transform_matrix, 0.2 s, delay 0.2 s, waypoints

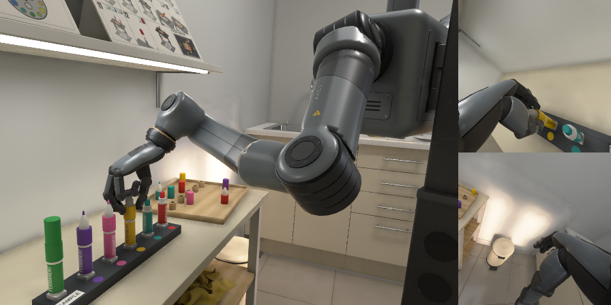R 380 -424 282, 0 -1 -100, 100 -1 0, 96, tips 17 -13 122, 29 106 123, 6 107 125, -18 107 121. L 371 495 118, -1 0 -100, -28 -96 0, 20, tips 17 -29 124, 25 -65 125, 6 -65 125, -13 -40 66. Base. Camera -230 814 358, 69 -70 -18, -71 -71 4
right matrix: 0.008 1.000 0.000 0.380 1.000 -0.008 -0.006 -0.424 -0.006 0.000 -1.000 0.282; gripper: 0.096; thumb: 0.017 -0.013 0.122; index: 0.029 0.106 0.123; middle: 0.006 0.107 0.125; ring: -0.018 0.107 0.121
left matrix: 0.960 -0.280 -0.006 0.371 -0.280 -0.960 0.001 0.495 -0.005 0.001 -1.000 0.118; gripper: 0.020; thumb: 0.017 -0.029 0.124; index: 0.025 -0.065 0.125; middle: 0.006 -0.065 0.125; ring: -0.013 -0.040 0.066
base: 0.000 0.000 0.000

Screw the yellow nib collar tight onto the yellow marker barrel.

right matrix: -0.001 1.000 -0.001 0.380 1.000 0.001 0.000 -0.424 0.000 -0.001 -1.000 0.282
left matrix: 0.912 -0.411 -0.005 0.371 -0.411 -0.912 0.001 0.494 -0.006 0.001 -1.000 0.118; gripper: 0.002; thumb: 0.019 -0.047 0.118; index: 0.024 -0.056 0.122; middle: 0.006 -0.057 0.121; ring: -0.013 -0.040 0.063
